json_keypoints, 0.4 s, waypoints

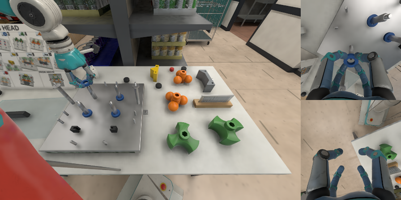R 381 -339 1015, -1 0 -100, 62 79 0, 54, tips 0 -34 123, 33 0 123, 0 34 123, -34 0 123. L 285 423 950, 1 0 -100, 38 -93 1, 28, tips 0 20 122, 20 0 122, 0 -21 122, -21 0 122. Base. Head 30 50. Camera 143 39 1211, 56 32 -77, 50 -87 0
{"right": {"points": [382.0, -340.1, 1134.5, 358.2, -368.7, 1014.5, 404.2, -310.2, 1014.5], "thumb": [0.0, -34.1, 122.9], "index": [33.4, 0.0, 123.1], "middle": [0.0, 33.7, 123.3], "ring": [-33.8, 0.0, 123.2]}, "left": {"points": [283.7, 423.4, 1069.8, 293.5, 401.0, 949.9, 275.5, 445.1, 949.6], "thumb": [0.0, 20.2, 122.0], "index": [19.8, 0.0, 121.8], "middle": [0.0, -20.9, 122.0], "ring": [-21.2, 0.0, 121.7]}, "base": [0.0, 0.0, 0.000], "head": [0.525, 0.872]}

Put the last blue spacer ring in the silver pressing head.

{"right": {"points": [382.0, -340.0, 1134.5, 358.3, -368.6, 1014.5, 404.2, -310.3, 1014.5], "index": [33.7, 0.0, 123.1], "middle": [0.0, 33.8, 122.6], "ring": [-33.3, 0.0, 123.1]}, "left": {"points": [283.7, 423.5, 1037.4, 290.8, 407.7, 917.6, 278.3, 438.3, 917.3], "thumb": [0.0, 6.7, 115.8], "index": [0.9, 1.0, 112.9], "middle": [-1.0, -1.2, 112.6], "ring": [-2.2, 1.0, 112.8]}, "head": [0.522, 0.872]}
